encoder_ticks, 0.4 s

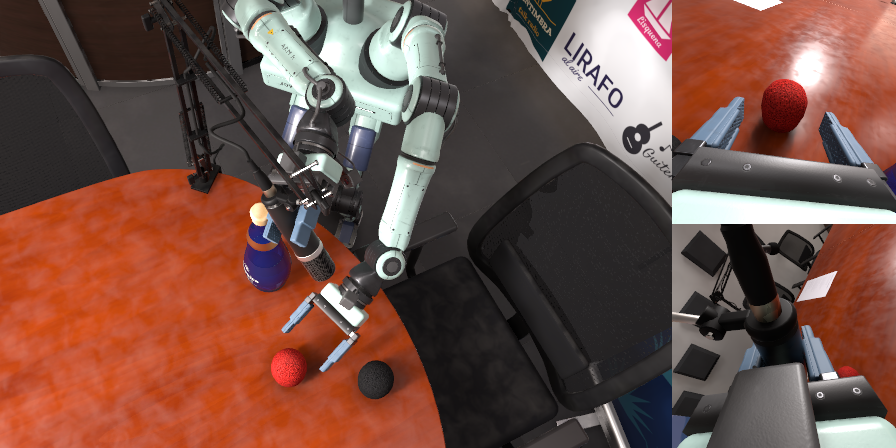R joints -30 48 33 51 -114 53 106, 595 126 413, 98 5 -20, -7 -83 -55, 44. L joints 4 49 -7 69 101 27 48, 652 184 70, 82 -39 -41, -43 -90 0, 94. Torso joints 239. Camera 938 283 1211, -43 -11 -90, -33 94 5
1710,2593,2428,2631,756,2649,3257,44,2091,2603,1964,2836,3198,2354,2600,94,239

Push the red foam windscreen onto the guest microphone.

1711,2593,2428,2632,755,2649,3257,34,2074,2720,1941,2655,3099,2342,2748,83,239
